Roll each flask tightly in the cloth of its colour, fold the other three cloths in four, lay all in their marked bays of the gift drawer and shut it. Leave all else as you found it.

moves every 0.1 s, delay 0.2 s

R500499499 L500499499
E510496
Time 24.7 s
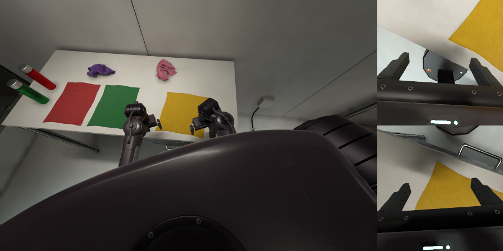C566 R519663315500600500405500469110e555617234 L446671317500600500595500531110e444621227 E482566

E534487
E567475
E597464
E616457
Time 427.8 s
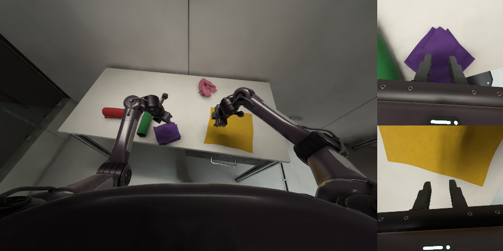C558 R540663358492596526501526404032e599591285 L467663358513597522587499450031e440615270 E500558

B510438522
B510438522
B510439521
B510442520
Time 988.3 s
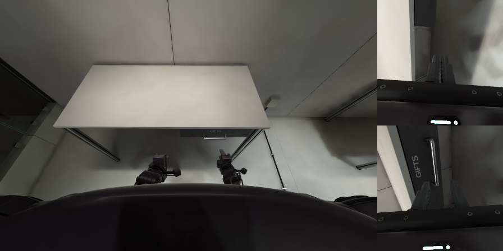C558 R551694319500561579500579439036e590610212 L473663303512576563500564423003e408605204 E500558

R502490488498500500500
R501493492
R500496494
hold
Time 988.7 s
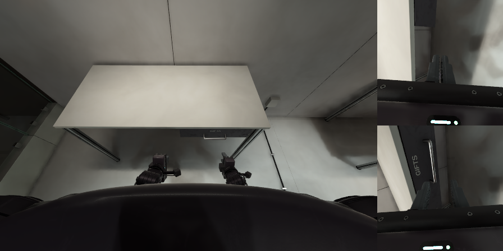C558 R552690313500564576500576436036e594607209 L473663303512576563500564423003e408605204 E500558

hold
hold
R500500500499500500540 L500500499500500500540
R500500499499500500540 L500500499500500500540
R500499499500500500540 L500499499500500500540
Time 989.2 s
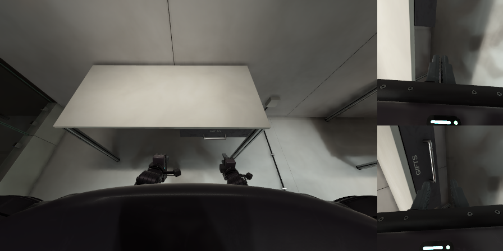C558 R552689312500565576500576435036e594606209 L473663303512576563500564423003e408605204 E500558

R500499499501500500540 L500499499500500500540
R500499499500500500540 L500500499500500500540
R499500499500500500540 L499500500500500500540
R500500500500500500540 L499499500500500500540
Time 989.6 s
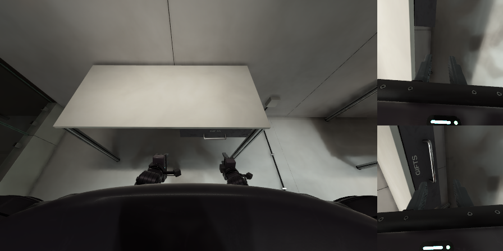C558 R552689312500565576499576435060e594606208 L473663303512577563500564423044e408605204 E500558

R500500500500500500534 L500499499500500500540
L500500499500500500530
hold
hold
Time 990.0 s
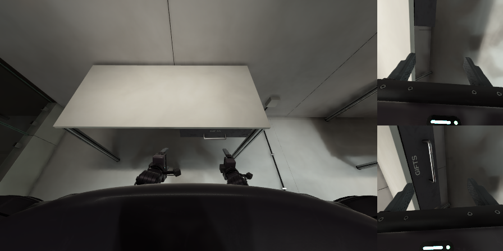C558 R552689312500565576499576435110e594606208 L473663303512577563500564423101e408606204 E500558

hold
hold
hold
hold
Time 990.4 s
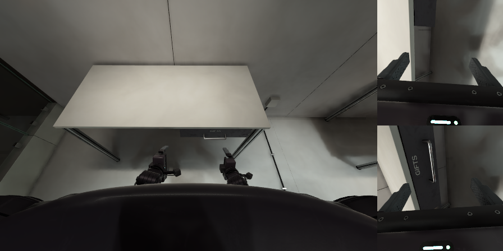C558 R552689312500565576499576435110e594606209 L472663303512577563500564423110e408606204 E500558

hold
hold
hold
hold
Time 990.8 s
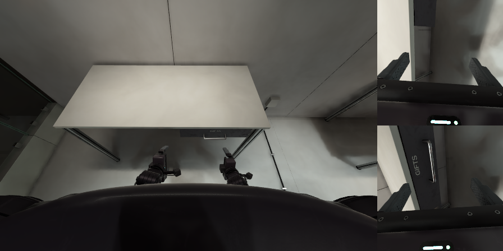C558 R552689312500565576499576435110e594606209 L472663303512577563500564423110e408606204 E500558

hold
hold
R500499499
done
